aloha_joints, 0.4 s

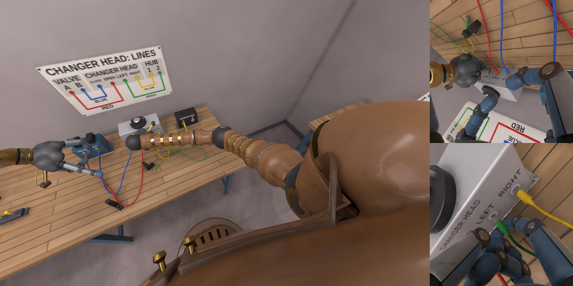R joints 7 53 -82 80 10 -82 -99, 811 109 55, 68 -9 -73, -72 10 -68, 0, tips 0 28 137, 19 4 183, 0 -24 92, -9 1 177. L joints 77 85 -100 104 111 -53 -49, 678 358 212, 26 -56 -79, -33 71 -62, 26, tips 0 23 163, 146 0 157, 0 -23 163, -146 0 158. Torso joints 393. Base. Camera 102 -28 807, 52 -26 -81, -44 -90 0
[1.345, 1.486, -1.748, 1.810, 1.934, -0.921, -0.854, 0.13, 0.000, 0.023, 0.163, 0.146, 0.000, 0.157, 0.000, -0.023, 0.163, -0.146, 0.000, 0.158, 0.125, 0.931, -1.435, 1.395, 0.174, -1.426, -1.728, 0.00, 0.000, 0.028, 0.137, 0.019, 0.004, 0.183, 0.000, -0.024, 0.092, -0.009, 0.001, 0.177, 0.393, 0.000, 0.000, 0.000]

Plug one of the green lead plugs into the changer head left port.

[1.346, 1.487, -1.748, 1.811, 1.934, -0.921, -0.854, 0.14, 0.000, 0.023, 0.163, 0.145, 0.000, 0.158, 0.000, -0.023, 0.163, -0.146, 0.000, 0.158, 0.125, 0.932, -1.434, 1.392, 0.173, -1.423, -1.729, 0.00, 0.000, 0.034, 0.122, 0.026, 0.002, 0.182, 0.000, -0.022, 0.103, -0.021, 0.000, 0.177, 0.393, 0.000, 0.000, 0.000]
